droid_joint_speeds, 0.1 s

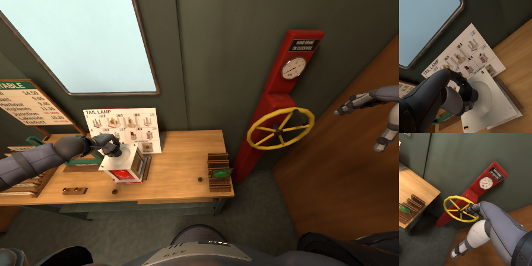R joints -20 76 70 132 93 -104 30, 331 -400 532, 0 0 -100, 100 0 0, 96, tips 15 -12 123, 21 106 124, 4 106 125, -13 107 122, -28 104 102. L joints 52 81 -75 116 39 -46 55, 492 384 235, 4 5 -100, -100 -1 -5, 33, tips 15 -24 124, 24 -72 125, 6 -72 125, -11 -43 56, -22 -42 51. Torso joints 883. Base. Camera 128 -3 770, 65 -3 -76, -5 -100 0

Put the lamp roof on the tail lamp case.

[0.00, 0.00, 0.00, 0.00, 0.00, 0.00, 0.00, 0.00, 0.000, 0.000, 0.000, 0.000, 0.000, 0.000, 0.000, 0.000, 0.000, 0.000, 0.000, 0.000, 0.000, 0.000, 0.000, 0.00, 0.00, 0.00, -0.02, 0.00, 0.02, -0.01, 0.81, 0.000, 0.000, 0.000, 0.000, 0.000, 0.000, 0.000, 0.000, 0.000, 0.000, 0.000, 0.000, 0.000, 0.000, 0.000, 0.000, 0.000, 0.000, 0.00]
